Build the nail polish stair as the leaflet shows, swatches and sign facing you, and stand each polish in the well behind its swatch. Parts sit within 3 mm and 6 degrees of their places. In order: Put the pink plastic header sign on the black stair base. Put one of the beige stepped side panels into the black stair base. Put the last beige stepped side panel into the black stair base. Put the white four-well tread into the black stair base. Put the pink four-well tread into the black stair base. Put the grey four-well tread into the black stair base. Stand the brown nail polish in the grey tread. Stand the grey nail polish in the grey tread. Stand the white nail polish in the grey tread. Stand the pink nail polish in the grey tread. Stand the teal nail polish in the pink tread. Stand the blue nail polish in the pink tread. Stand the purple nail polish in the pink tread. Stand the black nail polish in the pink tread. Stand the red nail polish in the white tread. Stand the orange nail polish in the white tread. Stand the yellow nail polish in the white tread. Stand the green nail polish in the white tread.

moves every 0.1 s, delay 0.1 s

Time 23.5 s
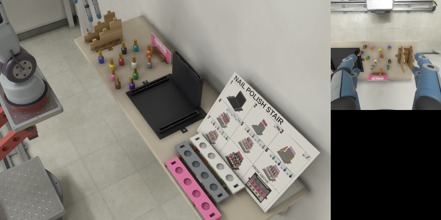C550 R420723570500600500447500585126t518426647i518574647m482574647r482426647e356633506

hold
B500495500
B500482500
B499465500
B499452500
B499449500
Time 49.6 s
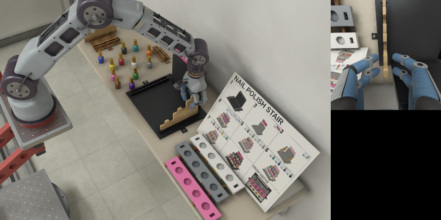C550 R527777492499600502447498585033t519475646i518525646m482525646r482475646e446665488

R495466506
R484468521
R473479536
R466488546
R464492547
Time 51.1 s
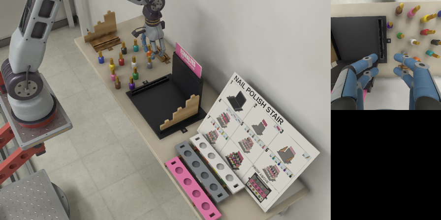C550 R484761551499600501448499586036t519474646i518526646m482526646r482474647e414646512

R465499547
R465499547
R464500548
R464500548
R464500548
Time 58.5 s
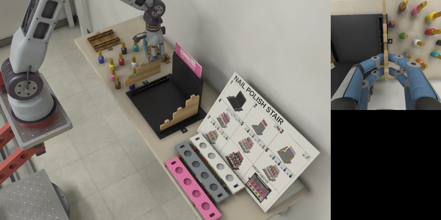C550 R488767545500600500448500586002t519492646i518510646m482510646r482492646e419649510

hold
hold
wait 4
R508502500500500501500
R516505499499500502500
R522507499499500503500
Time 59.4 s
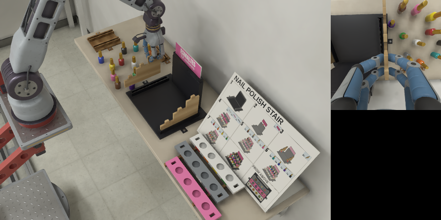C550 R490768545499600500448500586002t519492646i518510646m482510646r482492646e422651511

R520506499
R513508499500501502500
R505510500
R501512501499500501500
R500512501
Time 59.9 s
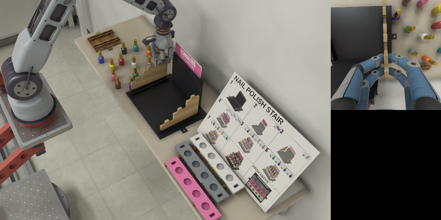C550 R496772544496600499449499586002t519492646i518510646m482510646r482492646e429655513

R502509501
R503505501
R503505501
R501505501501500500500
R498506499502500498500
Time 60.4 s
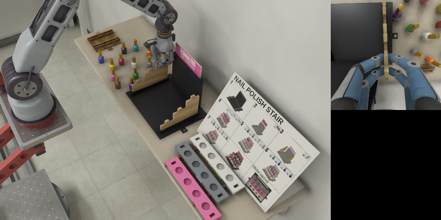C550 R497776545495600498449499586002t519492646i518510646m482510646r482492646e431657514

R495506497503500497500
R495505498503500497500
R498504499502500498500
hold
hold
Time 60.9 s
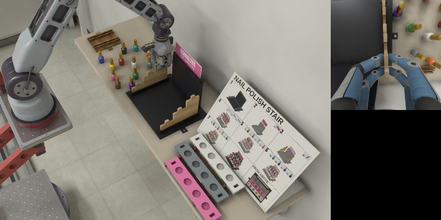C550 R496779544499600502449498586002t519492646i518510646m482510646r482492646e430656513

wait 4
R499501501
hold
hold
hold
Rt500516491i500475486m500477488r500523488
Rt500491503i500499500m500501501r500499501
Rt500449504i500541505m500543505r500456505
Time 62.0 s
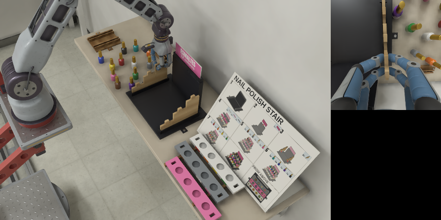C550 R496779544499600502449498586003t519491646i518510646m482510646r482491647e430656513

Rt500418489i500582490m500579492r500417490
Rt500427482i500584482m500582482r500421485
Rt500457480r500450482
Rt500482487i500525484m500526484r500474484
Rt500490492r500487490
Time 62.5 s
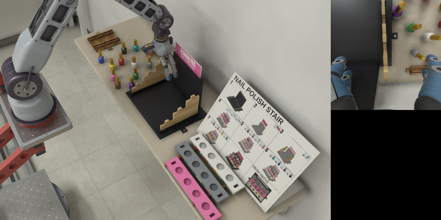C550 R496779544499600502449498586126t519405633i518598632m482598632r482405635e430656513

hold
hold
R500499499i500499500r500499499
R501494498t500504503i500495503m500495503r500504503
R502488494t500508506i500492505m500491505r500508505
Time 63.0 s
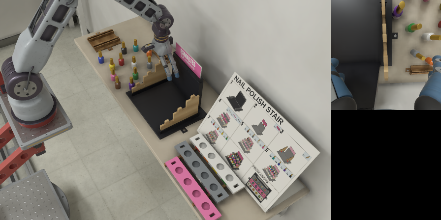C550 R496778544499600502449498586126t519399628i518599631m482601630r482399629e429656512

R507481484t500510509i500491506m500489507r500511507
R512476473499500501500t500511509i500490507m500489507r500512508
R517473461t500511508i500489507m500489507r500511507
R519474454t500506504
R521477449t500505503i500494504m500494504r500506504
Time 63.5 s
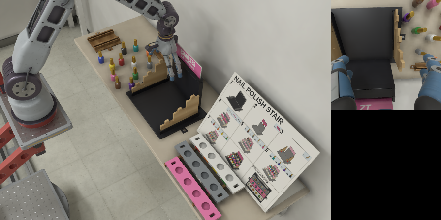C550 R502767529498600501449498586126t519415640i518585640m482585640r482415640e427652504

R522481448499500501500t500503502i500496503m500495503r500505503
R522485447t500503502i500497502
R523489446t500499500m500499501r500501501
R523495446498500500500t500505503i500488505m500489505r500511505
R524500445t499500500i500499500m500500501r500500501
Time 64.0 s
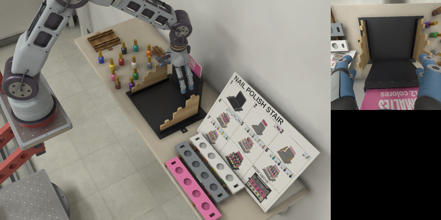C550 R513760502497600501449498586126t519418642i518579644m482579643r482420643e431653492

R523507446499500501500t500504502i500495502m500495502r500505502
R524512446499500501500t500499500i500505498m500504498r500496498
R523517448
R524519449m500504498
R524521449499500500500
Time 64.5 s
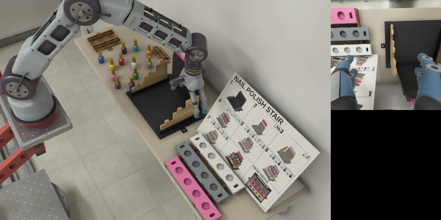C550 R524766475496600499449498586126t519419643i518580643m482579643r482420643e442661481

R524524450
R523525451498500500500
R523527452
R523528453499500500500
R523530454499500501500
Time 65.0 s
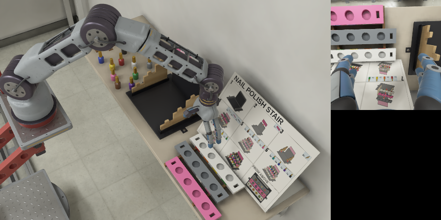C550 R536779450495600498448499586126t519419643i518580643m482580643r482420643e454677469

R522530456
R520531461
R514528471
R509523482
R504514492
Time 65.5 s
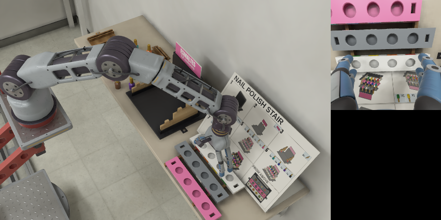C550 R544793433494600497448499586126t519419643i518580643m482580643r482420643e463696459

R501508497
hold
R500501500499500500500
hold
hold
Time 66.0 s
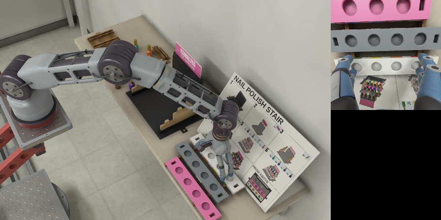C550 R544795432494600496448500586126t519419643i518580643m482580643r482420643e464697459

hold
R499504500
R499510500
R499517500500499500500
R499519500
R499514500
